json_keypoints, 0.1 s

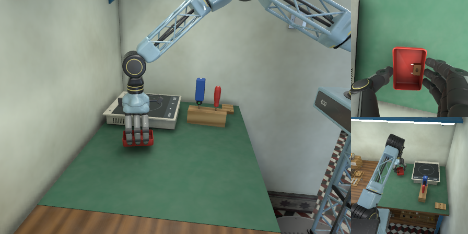R 837 -104 75, -1 0 -100, -18 98 0, 76, tips 0 -53 176, 30 47 178, 0 47 178, -30 46 178. Base. Camera 685 741 557, 0 -90 -43, -100 -2 4
{"arm": {"points": [838.3, -103.4, 195.3, 845.2, -151.1, 75.4, 828.0, -56.4, 75.4], "thumb": [0.0, -53.0, 175.9], "index": [30.3, 47.1, 178.3], "middle": [0.0, 46.5, 178.0], "ring": [-30.3, 46.3, 178.0]}, "base": [0.0, 0.0, 0.000]}

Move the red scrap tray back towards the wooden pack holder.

{"arm": {"points": [860.6, -128.4, 185.8, 867.0, -169.2, 66.0, 852.6, -89.3, 65.6], "thumb": [0.0, -47.0, 175.8], "index": [30.3, 44.2, 178.2], "middle": [0.0, 42.7, 177.8], "ring": [-30.3, 43.1, 177.9]}}
